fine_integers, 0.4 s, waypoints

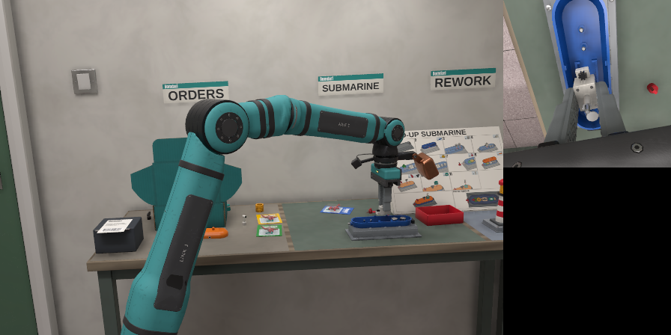R 262 -753 890, 0 0 -100, 99 -17 0, 21. Base. Camera -933 0 1310, 94 -27 -20, -29 -96 -5
26211,-75345,88973,-23990,-20284,-95,2071,0,0,0

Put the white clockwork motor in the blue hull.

26400,-75000,86662,-25010,-18994,-91,0,-9,-17,1
